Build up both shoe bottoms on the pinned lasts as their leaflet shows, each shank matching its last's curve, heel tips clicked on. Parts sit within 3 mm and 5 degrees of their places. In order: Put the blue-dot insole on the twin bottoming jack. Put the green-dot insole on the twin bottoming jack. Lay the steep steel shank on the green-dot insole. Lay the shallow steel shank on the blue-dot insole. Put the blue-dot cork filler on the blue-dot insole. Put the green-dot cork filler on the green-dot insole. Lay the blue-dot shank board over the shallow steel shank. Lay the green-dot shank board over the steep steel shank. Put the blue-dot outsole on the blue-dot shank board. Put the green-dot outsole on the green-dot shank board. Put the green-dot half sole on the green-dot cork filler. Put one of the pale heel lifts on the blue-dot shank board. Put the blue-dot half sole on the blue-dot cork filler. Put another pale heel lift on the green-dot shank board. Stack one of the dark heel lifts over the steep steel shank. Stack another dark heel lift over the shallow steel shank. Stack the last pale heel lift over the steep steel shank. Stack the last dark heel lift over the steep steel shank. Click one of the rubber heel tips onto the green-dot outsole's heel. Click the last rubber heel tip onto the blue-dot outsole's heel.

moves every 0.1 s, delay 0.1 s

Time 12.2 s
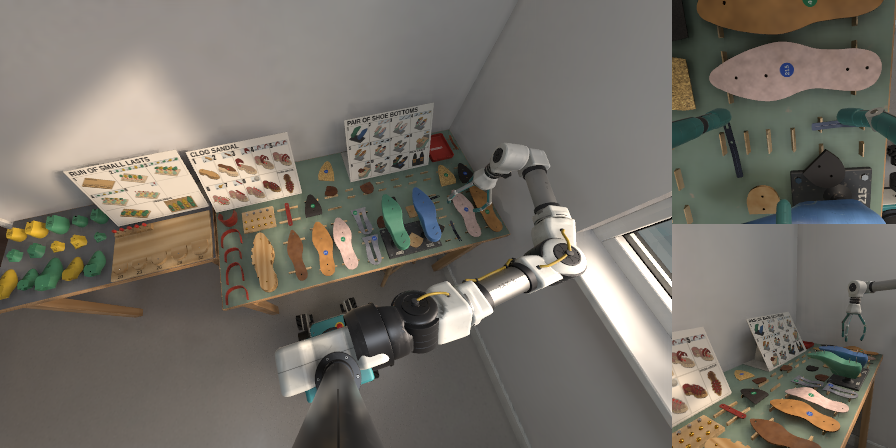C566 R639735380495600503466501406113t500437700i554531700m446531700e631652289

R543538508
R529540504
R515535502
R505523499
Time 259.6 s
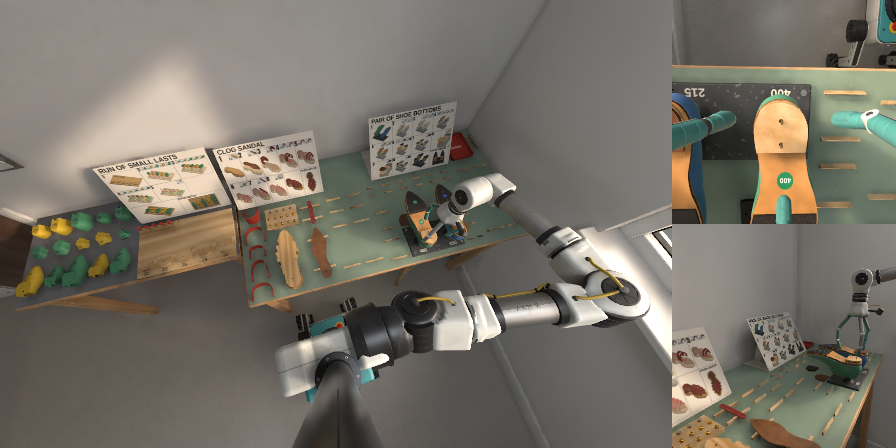C566 R592725343491600501404491527114t500436700i555531700m446531700e636634264

R497500554499514535500t500484500i514508500m485509500
R497502556498516540500t500484500i514508500m485509500
R498504551497516541500t500484500i514508500m486508500
R499507546496515540500t500485500i513508500m487507500
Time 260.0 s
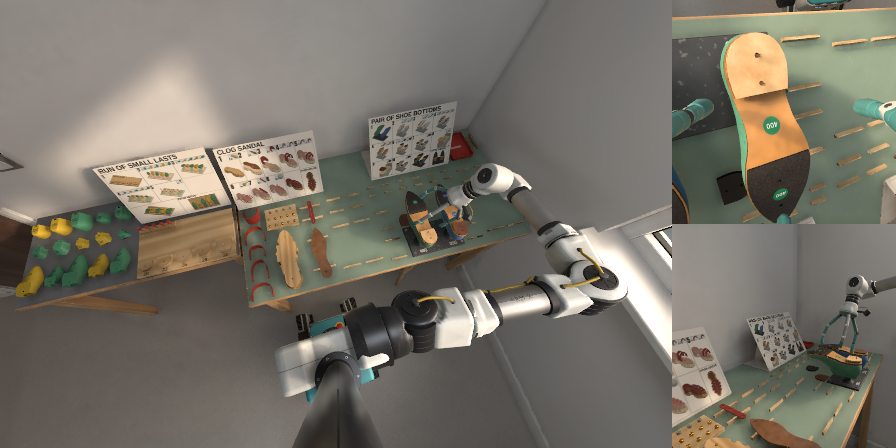C566 R588725362449586503424453544160t500413700i575543700m425543700e636642273

R498516541497511529500
R495526537499507517500
R494532526
R495533513
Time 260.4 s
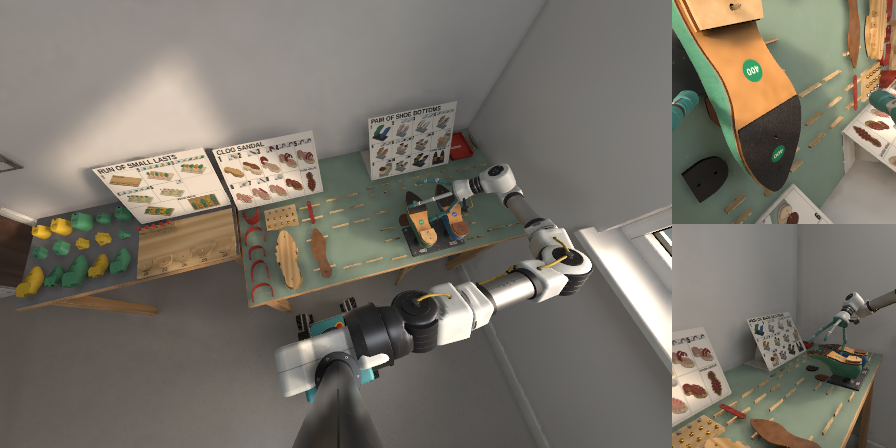C566 R586732376428569506444436553175t500404700i583548700m417548700e633652284

R498522503
R498510499
hold
hold
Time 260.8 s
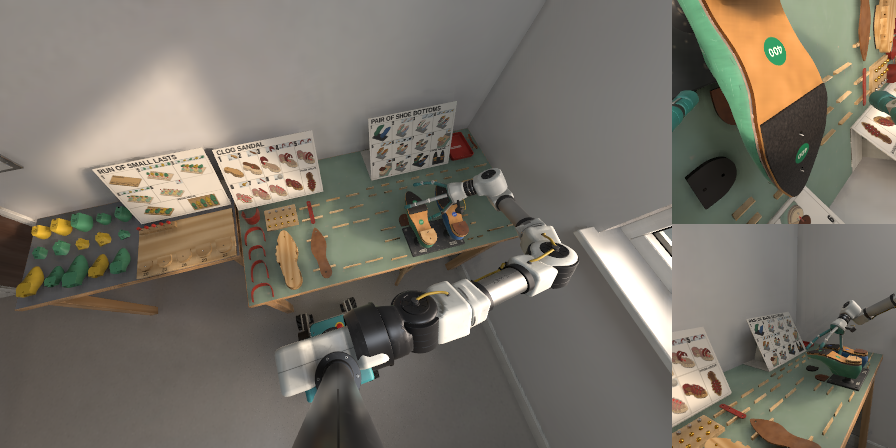C566 R585738377428569507444436553175t500404700i583548700m417548700e632654287

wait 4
R500498498
hold
hold
hold
R491506501
